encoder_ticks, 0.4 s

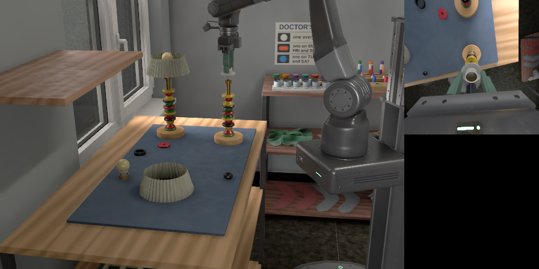R joints 49 27 82 0 71 165, 320 -404 294, 0 0 -100, -56 -83 0, 41. Torso joints 454. Base. Camera 838 1338 699, -22 -91 -34, -97 24 -2
2610,2352,2980,2049,2857,3925,41,454,0,0,2048

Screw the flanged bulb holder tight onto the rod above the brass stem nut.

2610,2355,2981,2050,2856,3468,41,454,0,0,2048
